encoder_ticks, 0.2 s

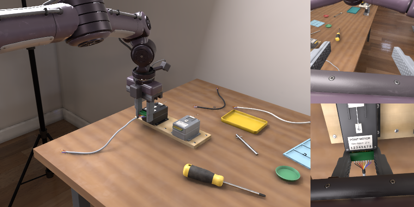R joints 94 24 -118 46 -71 20 -53, 641 -289 45, 3 0 -100, -21 -98 -1, 37. L joints 32 24 -2 144 -83 10 -96, 303 -25 361, 2 -97 -23, -100 -1 -1, 110. Torso joints 669. Base. Camera -127 -786 535, 77 46 -44, 52 -85 2
3117,2325,700,2574,1244,2278,1445,37,2407,2316,2021,3691,1104,2159,958,110,669,0,0,2048

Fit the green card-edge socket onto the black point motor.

3114,2308,693,2540,1250,2288,1434,28,2406,2316,2019,3687,1105,2159,955,110,669,0,0,2048
